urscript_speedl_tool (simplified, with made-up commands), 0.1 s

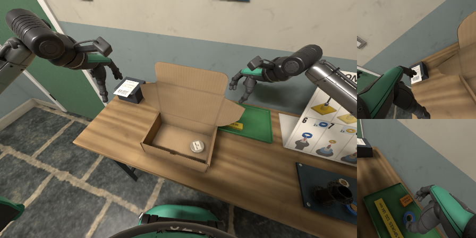R 229 358 406, -17 99 -1, -14 -1 99, 63, tips 15 7 124, 24 85 125, 6 86 125, -10 41 66, -22 39 59. L -228 288 366, 0 100 0, -8 0 -100, 96, tips 15 12 123, 23 -106 124, 6 -106 125, -10 -40 67, -22 -39 60. Base. Head 5 45. Camera 507, -1 79 62, 100 1 0

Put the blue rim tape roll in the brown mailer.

right: speedl(in_tool([-0.090, 0.025, 0.156, -0.04, -0.03, 0.30]), a=5)
right: rq_move(87)
right: set_thumb([0.000, 0.000, 0.000])
right: set_index([0.000, 0.000, 0.000])
right: set_middle([0.000, 0.000, 0.000])
right: set_ring([0.000, 0.000, 0.000])
right: set_little([0.000, 0.000, 0.000])
left: speedl(in_tool([0.000, 0.000, 0.000, 0.00, 0.00, 0.00]), a=5)
left: rq_move(0)
left: set_thumb([0.000, 0.000, 0.000])
left: set_index([0.000, 0.000, 0.000])
left: set_middle([0.000, 0.000, 0.000])
left: set_ring([0.000, 0.000, 0.000])
left: set_little([0.000, 0.000, 0.000])
set_base([0.000, 0.000, 0.00])
set_head([0.00, 0.00])
